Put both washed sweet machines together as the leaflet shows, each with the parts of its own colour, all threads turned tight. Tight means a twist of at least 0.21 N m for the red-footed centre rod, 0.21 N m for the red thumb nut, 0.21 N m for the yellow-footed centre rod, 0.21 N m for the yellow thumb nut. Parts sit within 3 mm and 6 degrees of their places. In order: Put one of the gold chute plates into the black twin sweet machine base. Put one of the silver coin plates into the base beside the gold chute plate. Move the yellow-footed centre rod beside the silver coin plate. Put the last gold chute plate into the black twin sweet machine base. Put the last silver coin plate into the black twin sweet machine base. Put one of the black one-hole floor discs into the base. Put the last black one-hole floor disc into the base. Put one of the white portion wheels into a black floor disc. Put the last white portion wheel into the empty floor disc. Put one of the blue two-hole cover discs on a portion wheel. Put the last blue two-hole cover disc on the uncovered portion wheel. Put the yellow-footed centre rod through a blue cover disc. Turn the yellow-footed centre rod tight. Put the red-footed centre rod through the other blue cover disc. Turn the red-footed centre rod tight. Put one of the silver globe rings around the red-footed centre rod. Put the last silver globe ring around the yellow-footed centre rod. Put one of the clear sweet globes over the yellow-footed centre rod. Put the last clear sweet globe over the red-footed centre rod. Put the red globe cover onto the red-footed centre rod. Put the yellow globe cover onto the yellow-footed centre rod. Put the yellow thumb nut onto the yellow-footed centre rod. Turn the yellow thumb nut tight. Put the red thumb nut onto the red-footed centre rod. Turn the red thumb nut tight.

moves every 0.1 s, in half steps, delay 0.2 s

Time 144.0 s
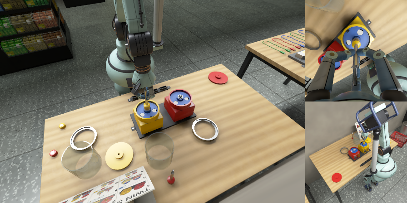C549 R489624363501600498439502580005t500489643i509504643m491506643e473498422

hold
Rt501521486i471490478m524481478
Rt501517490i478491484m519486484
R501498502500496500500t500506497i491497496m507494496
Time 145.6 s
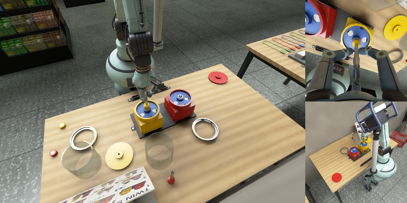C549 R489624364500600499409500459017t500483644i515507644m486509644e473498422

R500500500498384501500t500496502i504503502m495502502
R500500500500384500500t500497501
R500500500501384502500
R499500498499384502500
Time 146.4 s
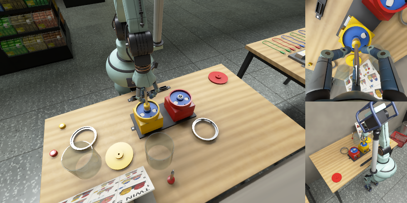C549 R489624364501600498558498418028t500478646i519511646m481511646e473498423

R500500500498384501500t500504500
R500500500498384501500t500506498i492495496m508495496
R500500500501384502500t500499500i499500500m500499500
R500500500501384502500t500506497i491495496m509495496
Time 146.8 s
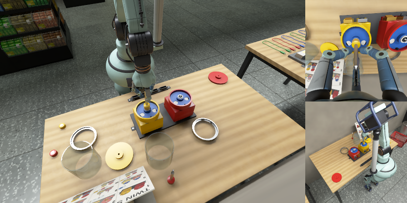C549 R489624364501600499600499494021t500481646i516509646m484509646e473498423

R500500500498384501500t500511495i486492492m515492492
R500500500498384501500t500520489i476486483m524486483
R500500500500388500500t500523485i473484475m530484474
R500498500500404500500t500522486i474484477m530485475
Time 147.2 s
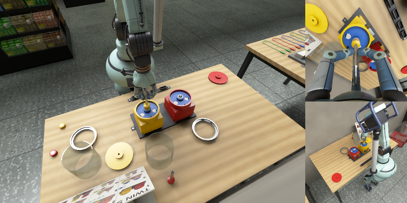C549 R489624364500600499568501574008t500487644i509506643m489505644e473498422

R500498500498434501500
R502498499498488501500t500519488i477485481m527487479
R502498501500542500500i478485481m527488479
R500498500502582499500t500520487i476484479m528487477
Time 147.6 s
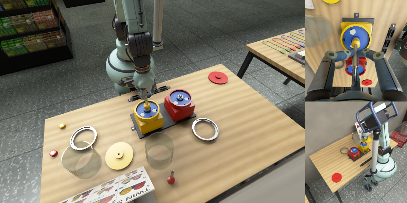C549 R489624364501600499504501600005t500488643i507506643m490504644e473498422

R500498500502606499500t500520488i476486480m526486479
R500498500500618500500t500515491i480489485m520488484
R500498500500618500500t500518489i477488482m523486481
R498498501501618498500t500520487i474486478m526484478
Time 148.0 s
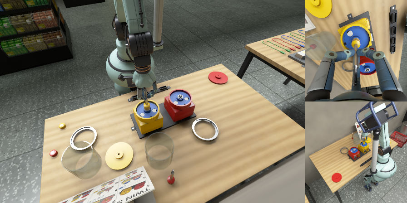C549 R489624364501600499546501589005t500488643i509504643m491506643e473498422

R498500501501618498500t500522486i473485477m527484476
R499498502502618499500
R499498502502616499500t500521486
R499498502500618500500
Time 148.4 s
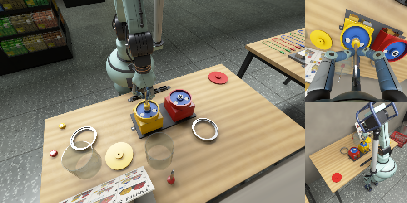C549 R489624364501600499600499509005t500489643i509505643m491506643e473498422

R499498502500618500500
R499498502501616498500
R499498502501618498500
R499498502502620499500
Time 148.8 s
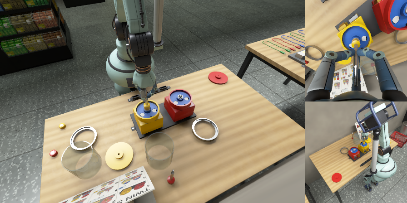C549 R489624363500600499570499429005t500489643i509505643m491506643e474498422

R499498504500620500500i472485476m526482476
R499498504500616500500
R499498504501616498500
R499498504501618498500
